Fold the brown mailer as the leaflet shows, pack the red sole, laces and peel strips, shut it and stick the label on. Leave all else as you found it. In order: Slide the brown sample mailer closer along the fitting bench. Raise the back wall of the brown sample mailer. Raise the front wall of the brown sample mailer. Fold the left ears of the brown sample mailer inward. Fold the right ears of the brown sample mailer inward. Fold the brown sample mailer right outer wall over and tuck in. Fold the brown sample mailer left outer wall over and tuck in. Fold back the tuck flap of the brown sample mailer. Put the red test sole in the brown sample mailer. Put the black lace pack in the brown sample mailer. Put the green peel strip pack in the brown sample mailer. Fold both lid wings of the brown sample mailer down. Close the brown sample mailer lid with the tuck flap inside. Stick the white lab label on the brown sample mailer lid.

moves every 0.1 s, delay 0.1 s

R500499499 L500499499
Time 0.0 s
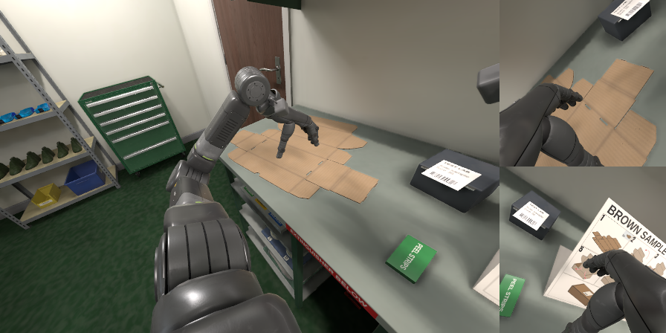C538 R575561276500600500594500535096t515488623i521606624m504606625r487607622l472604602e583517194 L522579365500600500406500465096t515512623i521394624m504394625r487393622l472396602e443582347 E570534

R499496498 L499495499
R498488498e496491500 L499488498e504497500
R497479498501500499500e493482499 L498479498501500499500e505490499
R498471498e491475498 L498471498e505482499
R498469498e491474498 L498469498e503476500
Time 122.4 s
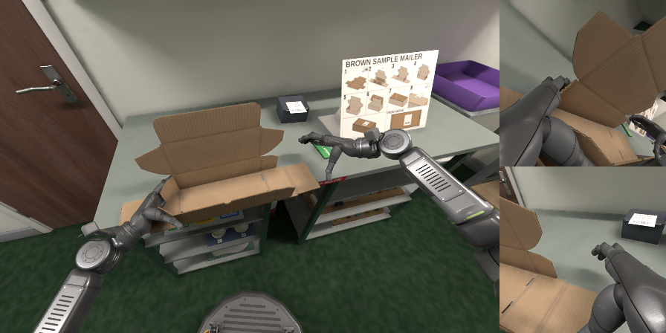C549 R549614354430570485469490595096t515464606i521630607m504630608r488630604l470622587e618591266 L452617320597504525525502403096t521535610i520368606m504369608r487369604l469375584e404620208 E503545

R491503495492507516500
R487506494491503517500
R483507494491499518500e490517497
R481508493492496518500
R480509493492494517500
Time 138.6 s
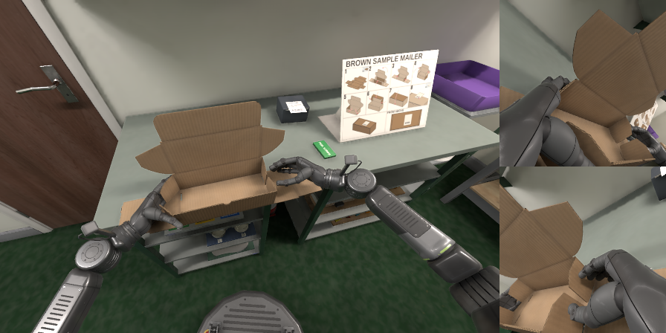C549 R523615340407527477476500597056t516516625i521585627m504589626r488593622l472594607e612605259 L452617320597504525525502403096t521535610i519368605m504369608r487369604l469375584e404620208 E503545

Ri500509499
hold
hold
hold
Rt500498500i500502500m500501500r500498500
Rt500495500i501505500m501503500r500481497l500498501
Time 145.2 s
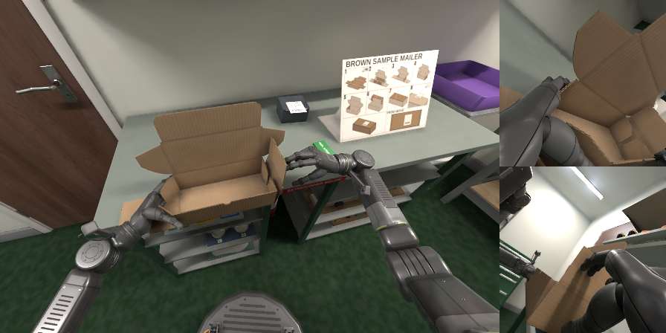C549 R528608336413545480456411490084t515497625i524597625m507596625r490540566l478539560e587612277 L452617320597504525525502403096t520535610i519368606m504369608r487369605l469375584e404620208 E503545

R469494497e490498508
R468495493
R469495493i500499501
R479497496
Rm500502501
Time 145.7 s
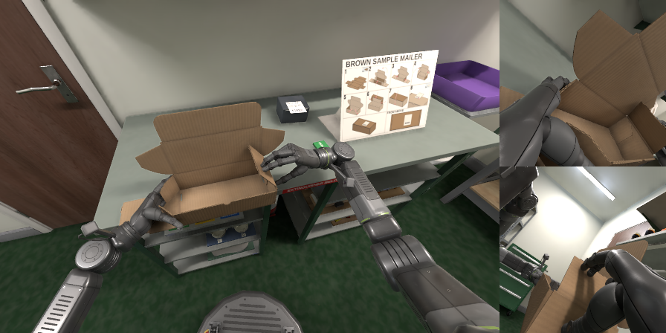C549 R514606333415547476455412487084t515497625i524597625m507596625r490540566l478539560e582613278 L452617320597504525525502403096t520535610i519368606m504369608r487369605l469375584e404620208 E503545

Ri500499500
hold
hold
R497500501501500494500t500504500i500496500m500496500
R495501501503500489500
R494502501504500485500t500504500i500496500
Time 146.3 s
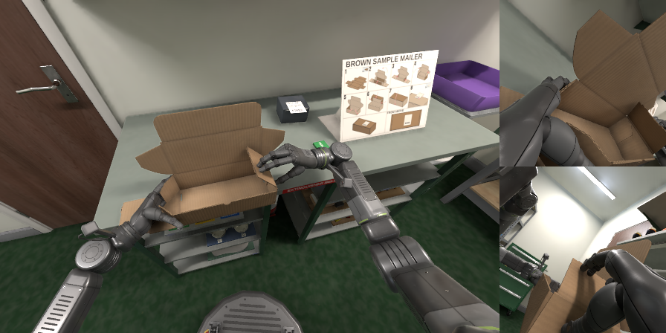C549 R514606333417551477451414486082t515498624i524594626m507596626r490540566l478539560e583612279 L452617320597504525525502403096t520535610i519368606m504369608r487369605l469375584e404620208 E503545

R495504500504500484500t500499500i500496500m499495500
R496505500504500484500i500496500
R496505500504500484500i500496500
R497505501504501484500i500495500m500495500
R497504501504501484500i500495500
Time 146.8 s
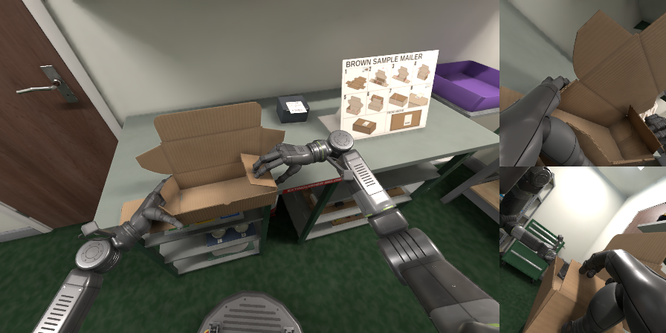C549 R512609333433572481431431481078t515498624i524589625m506593625r490540566l478539560e587608282 L452617320597504525525502403096t520535610i519368606m504369608r487369605l469375584e404620208 E503545

R497505501504500485500i500495500m500495500
R498505501504500485500i500495500m500495500e507487508
R498505501504500485500i500495500m500495500e507486508
R499505501504500484500i500495500m500495500
R498505501504500484500i500495500m500495500
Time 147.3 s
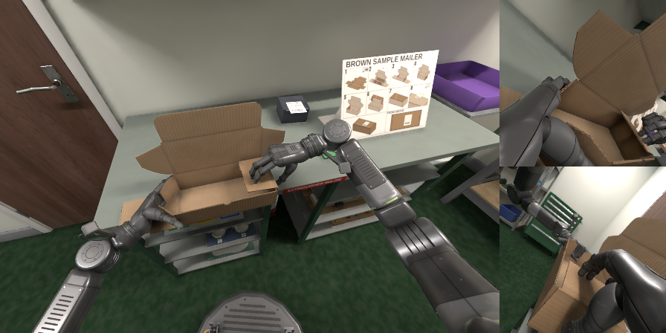C549 R512611333454588488415452477072t515498624i524584625m506586626r490540566l478539560e590602286 L452617320597504525525502403096t520535610i519368606m504369608r487369605l469375584e404620208 E503545

R499506501504500484500t500508501i500497500m500497499r500500499l501500499
R499506501504500485500r500500498l501500498
R500506501504500484500t500509501i499497500m500497500r500500497
R500506501504500484500t500505500m500497500l500500498
R500506501504500484500i500496500r500501498
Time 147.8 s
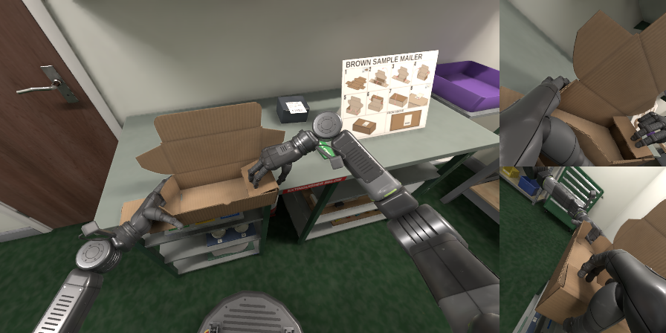C549 R512614333478597494406478474061t515506625i524581625m506583625r490540564l479539558e590596290 L452617320597504525525502403096t520535610i519368606m504369608r487369605l469375584e404620208 E503545

R500506501504500485500t500503500i500496500m500497500
R500505501505500485500t500503500i500495500m500497500l500500499
R500505501505500484500t500503500m500496500
R500505501504500484500t500503499i500495499
R500503502503500487500t500504499i500495499m500496499
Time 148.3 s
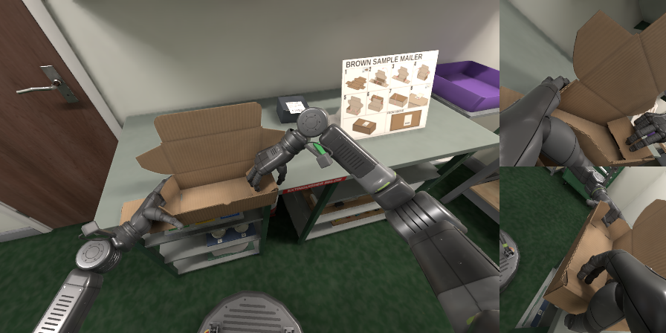C549 R513617333507600502404507474051t515511625i524576625m506578625r490541563l478539557e587591295 L452617320597504525525502403096t520535610i519368606m504369608r487369605l469375584e404620208 E503545

R502502502503500490500t500504499i500495499m500496499
R503501503502500494500t500505500i500494500m500495500
R505500504t500504500i500493500m500495500
Rt500504500i499493500m500495500
Rt500504499i499492499m500495499
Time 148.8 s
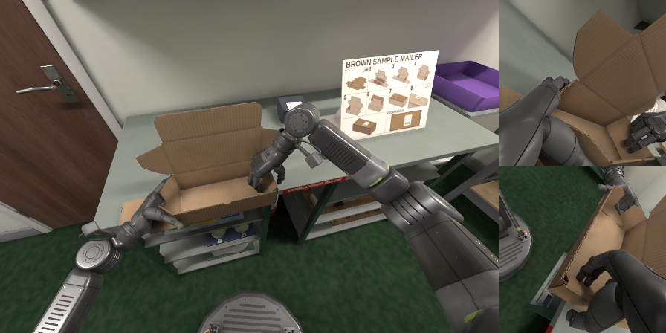C549 R515617334517598505405517474040t515517624i524572625m506572625r490541563l478539557e586589296 L453617320597504525525502403096t520535611i519368606m504369608r487369605l469375584e404620208 E503545

Rt500504499i499493499m500495499
Rt500504499i500493499m500495499
Rt500503500i500493499m500496500
Rt500503500m500496500
Ri499494499
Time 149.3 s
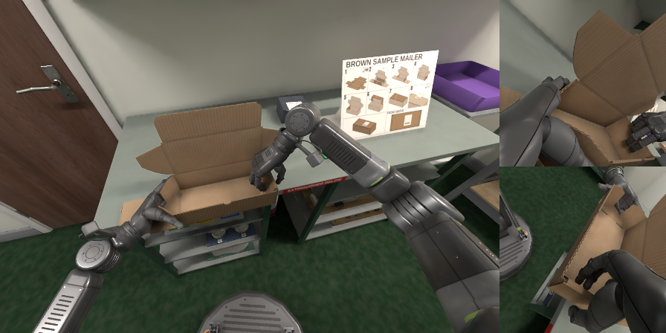C549 R515617334517598505405517474030t515522624i524567625m506567624r490541563l478539557e586589296 L453617320597504525525502403096t520535611i519368606m504369608r487369605l469375584e404620208 E503545

Rt500503500i499494500m500496500
Rt500503500i499494500
hold
Rm500497499 Lt499499501
Lt498499501
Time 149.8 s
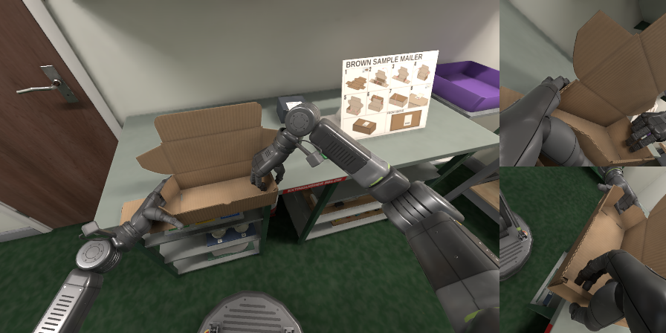C549 R515617334516599505405517474024t516526624i524565625m506565625r490541563l478539557e586589296 L453617320597504525525502403096t519534611i519368606m504369608r487369605l470375584e404620208 E503545

hold
Ri500495498
Lt498500500
hold
Ri499495499
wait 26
Lt501498502
Lt499491506
hold
hold
hold
hold
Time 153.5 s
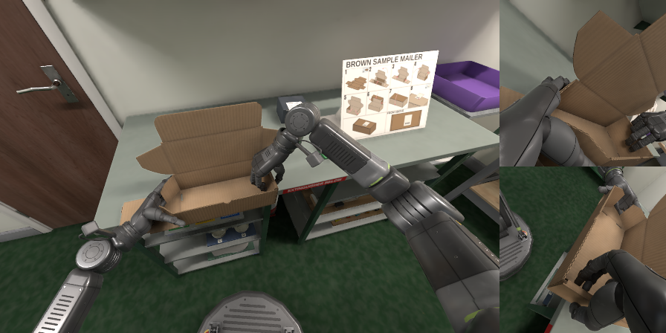C549 R515617334516599505405517474024t516526624i524564626m506565625r490541563l478539557e586589296 L453617320597504525525502403096t519528616i519368606m504369608r487369605l470375584e405620208 E503545

hold
hold
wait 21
R503500502497500507500
R504500503495499515500
R506500503494499520500t500503500i500493499m500495500
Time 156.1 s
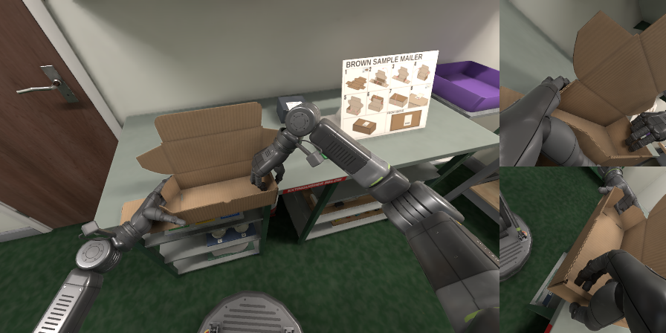C549 R515617334511599503404512474023t516526624i524564626m506564625r490541563l478539557e588590295 L453617320597503525525502403096t519527616i519368606m504369608r487369605l470375584e405620208 E503545

R506500503495500521500
R506500503495500520500t500504499i499492498m500495499
R506500504494500520500t500506499i499491498m500493498r500500499
R506500504494500521500t500506499i499490498m500493498l501501499
R506500503495500519500t500506499m500493498
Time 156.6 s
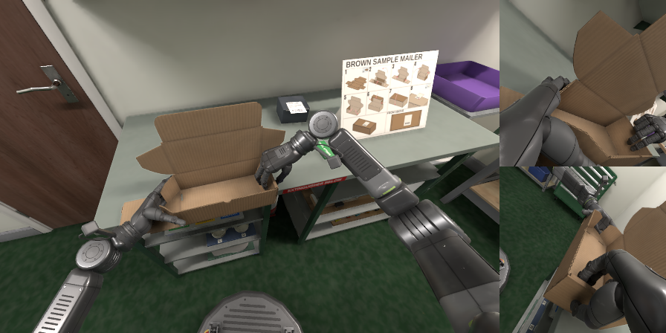C549 R515617334478597494406477473016t516531623i524562626m506562625r490541562l478539557e591598288 L453617320597503525525502403096t519527616i519368606m504369608r487369605l470375584e404620208 E503545

R504500502498500508500t500507498i498490497m499493497r500500499
R501500502501500496500t500507498i498489496m499492496l500500499
R500500501503500488500t501508498i497488496m499491496r500500499
R500500501504500486500t501509497
R500500501504500485500t501511497r500501499l500500499
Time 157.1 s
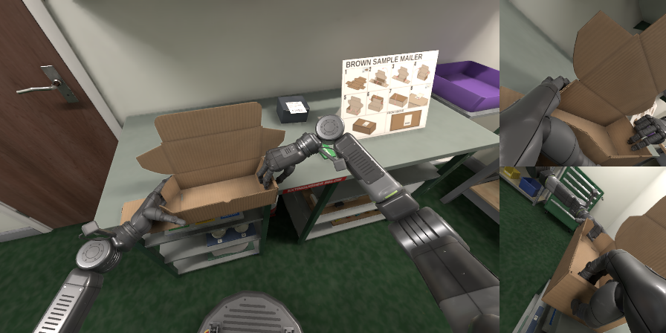C549 R515617335476597494407475473015t515531623i524561626m506561625r490541561l479540555e591597289 L453617320597503525525502403096t519527616i519368606m504369608r487369605l470375584e405620208 E503545

R500501502504500486500t501512496i498488495m500491496r500501499
R501504502502500491500t501513496i498487495
R502507502t502515495m500490496r500500499
R503509502t502516495i498487496r500500499l500501499
R503511502t502517494
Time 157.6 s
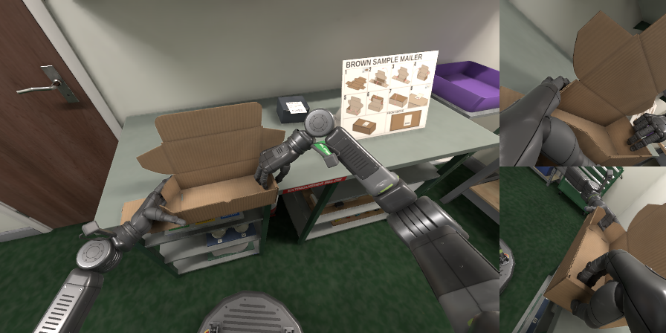C549 R515617335490600498404490472014t516531623i524560626m507560624r490542560l478540554e590595291 L453617320597503525525502403096t519527617i519368606m504369608r487369605l470375584e405620208 E503545

R504512502t502518493i497486495m499490496r500501499
Rt501519493m499489495r500501499l501500499
hold
Rt502521492i498484494m499488495r500500499
hold
R504507502499501500500t502523492i497483494m499487495r499500499l500500499
R504502502498500502500t502524491m498487494r499500499
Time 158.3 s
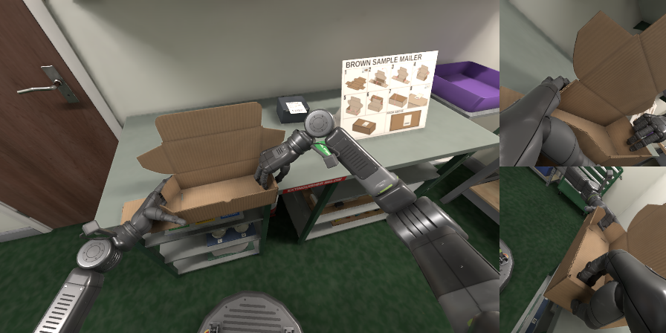C549 R515618335490599498404490472013t516531623i525560626m507560624r490542558l479541553e590595292 L453617321597503525525502403096t519527617i519368606m504369608r487369605l470375584e405620209 E503545

R505499502497500506500
R505499503497500511500t502526489i496482492m498485493r500501499l500501499
R506499503496501515500e507509490
R506499503496500516500
R505499503495500516500
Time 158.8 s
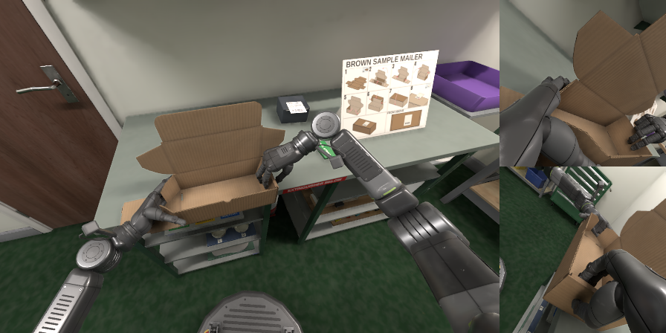C549 R516617335475596493407474474011t514533622i522559625m505559624r490543557l478542551e591598288 L453617320597504525525502403096t519527617i519368606m504369608r487369605l470375584e404620208 E503545

R504498503496500516500
R504498503496501514500
hold
Rt504522491i499483493m501486492r500500498
hold
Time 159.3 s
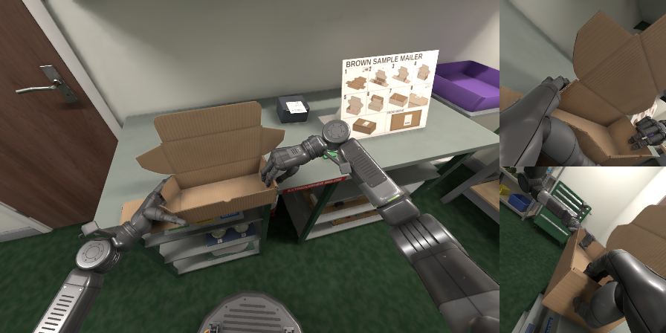C549 R516617335457590488414456475008t514535622i522557625m505558625r490544558l478542551e591602285 L453617320597503525525502403096t519527617i519368606m504369608r487369605l470375584e404620208 E503545

hold
R501499501499500501500t502522491i496486494
hold
hold
R500499501501500494500
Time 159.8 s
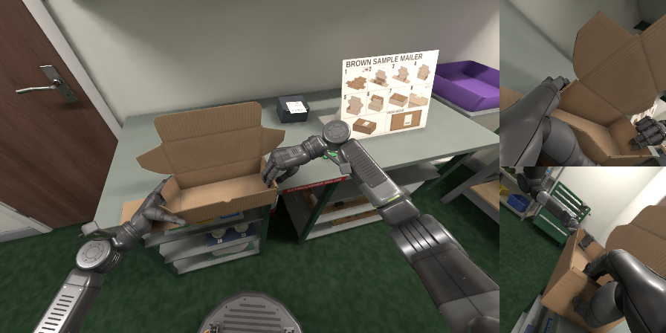C549 R516617335457590488414456475006t516535622i524555625m508556624r490544557l478542551e591602285 L453617320597503525525502403096t519527617i519368606m504369608r487369605l470375584e404620208 E503545

R499499501503500487500
R498499501504500483500
R497500500504500482500
R497500500504500482500
R498501501504500483500t502525490i496483494m497484493
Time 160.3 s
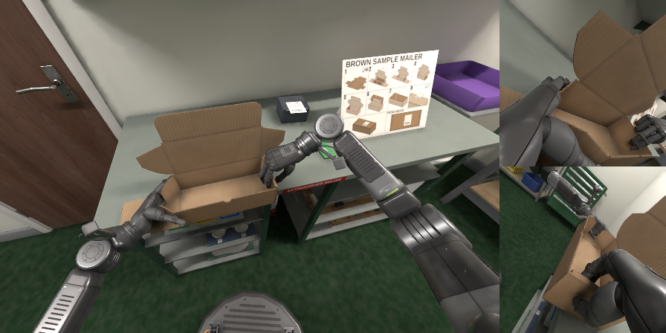C549 R516617335481598495406481473005t516535622i524555624m508555623r490543555l478542551e591596289 L453617320597503525525502403096t519527617i519368606m504369608r487369605l470375584e404620208 E503545

R499504501503500488500
R500506502
R501509502t504527488m502487493
R501511503
R501511502
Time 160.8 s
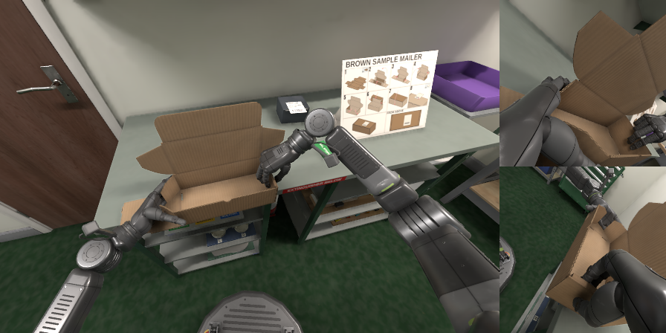C549 R515618335491600499404491473003t515535622i520553625m509554624r490543556l478542551e590594292 L453617321597503525525502403096t519527617i519368606m504369608r487369604l470375584e404620208 E503545

hold
Ri499483492
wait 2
Rt503520493i501487495m497490496
R501511502t502515495i502489496m497493497
Rt502511497i502491497m498494498
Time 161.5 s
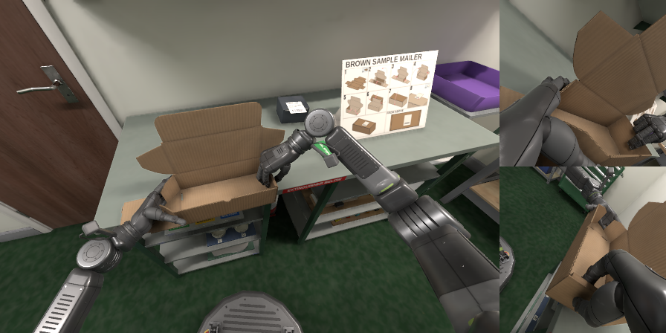C549 R515618336491600499404491473004t515535622i522554626m507554624r490543556l478542551e590594292 L453617321597503525525502403096t519527617i519368606m504369608r487369604l470375584e404620208 E503545

R501512502t501508498i500492497m499495498
R501512502t501507498i499494497m500496498
R501512502t500506499i499494498m499497499
R502513502t500505499i499495498
R502513502t500505499m499498500
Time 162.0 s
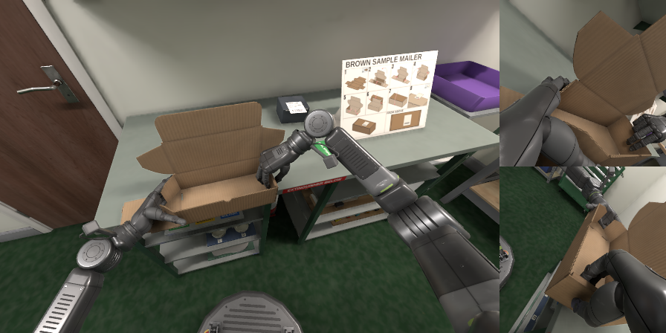C549 R515618336491600500404491472006t515533623i524553625m506554624r490544554l478542551e590594292 L453617321597503525525502403096t518526617i519368606m504369608r487369604l470375584e404620209 E503545

R502513502t500505499i498496499
R502513502497500499500
Rt500504499i499496499
Rr500499502
Rm500499499
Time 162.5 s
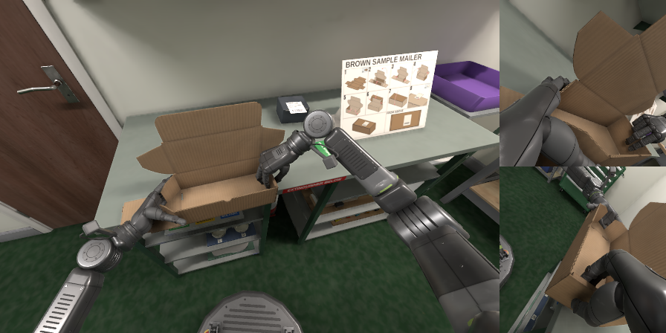C549 R515619336491600500404491472005t515533624i524553625m506553624r490543554l478541551e590595292 L453617321597503525525502403096t518526617i519368606m504369608r487369604l470375584e404620209 E503545

Rt501511497i498493497m500496498r500499503l501499501
Rt502520493i497489495m500492495
Rt503524490i497487494m500490494
Rt503526490i497486494m499488494r500500502
Ri496486494l500501500
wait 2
R502507502t501513496i499492497m501494497r500500501
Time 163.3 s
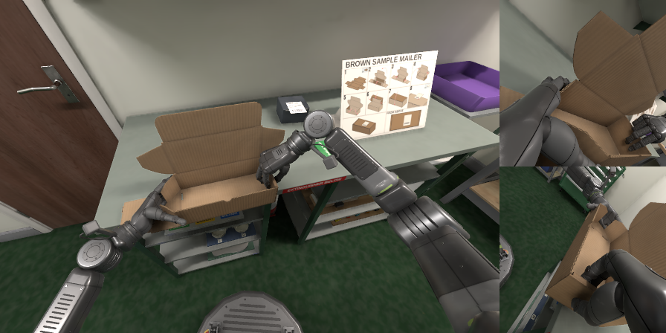C549 R515619336491600500405491472004t515534624i522552625m504552624r490543554l478542551e590595292 L453617321597503525525502403096t518526617i519368606m504369608r487369604l470375584e404620209 E503545

R502501502t501500500i502499500m501500500r500500501l500499500
R502496502498501498500t500499500i502501500m500501500r500500501
R501489502t500498500i501501500m500501500r500499500
R498473500500500496500t500498500i500501499m500501499r500500499
R493459498501500493500t500497500i500501499m500501499 L499507500
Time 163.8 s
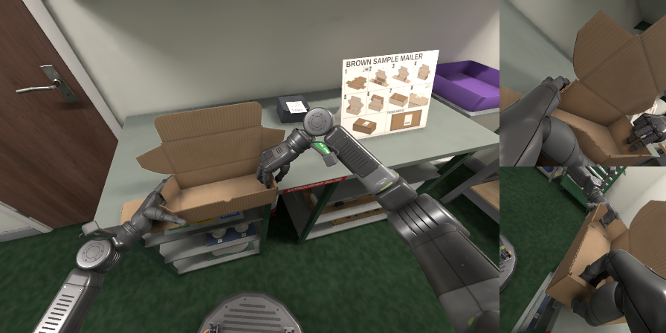C549 R516616335494600499404494472009t515532624i524556626m504556625r490543555l478541551e589592293 L453617320597504525525502403096t518527617i519368606m504369608r487369604l470375584e404620207 E503545

R480461496t500492500i501512499m500511499r500499502l501500502
R466474493t500490501i500515500m501513501r500498506l501499503e480484517
R456492491t500493501i499512500r500498505l501498504
R453504490500500500500t500498500i499505500r500499507l501499505
R459520491t500502500m501502500
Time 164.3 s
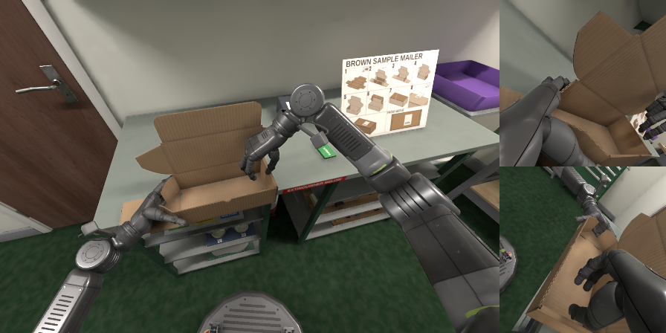C549 R502603332500600500404500472031t515522625i524569625m505568625r490541560l478539555e579585300 L453617320597503525525502403096t518526617i519368606m504369608r487369604l470375584e404620207 E503545

R470533494l500500504
R482545497r500500502l500500502
R492548499r500500502
R497539500
R500526500
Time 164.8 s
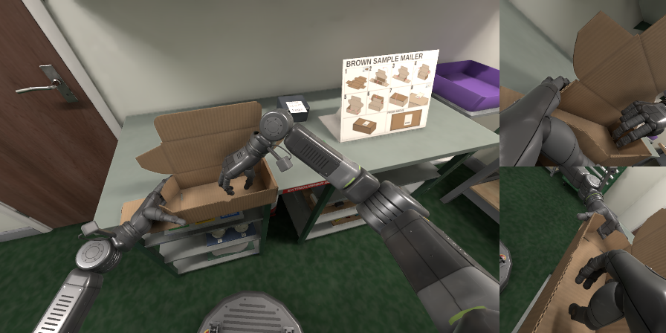C549 R491621329500600500404500472030t515524624i524569625m506569625r490541565l478539559e574594297 L453617320597503525525502403096t518526617i519368606m504369608r487369604l470375584e404620207 E503545

R500517501r500499501
R500514501
R500509501
Rt499500500
hold
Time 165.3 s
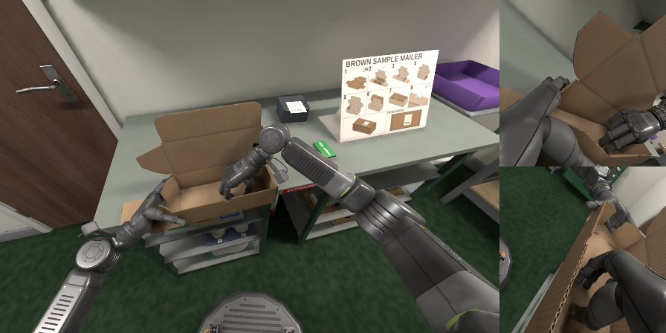C549 R491626330500600501404500472030t516524624i524569625m506569625r490540566l478539559e574596296 L453617320597503525525502403096t518526617i519368606m504369608r487369604l470375584e404620208 E503545

hold
Lt499500500i500502501
Lt500499500i500500501l500499500
L500504500t500501500i500500501r500499500l500499499
Rt498501500 L500501501t500502499i500501501l499499498
L500499501t500504498
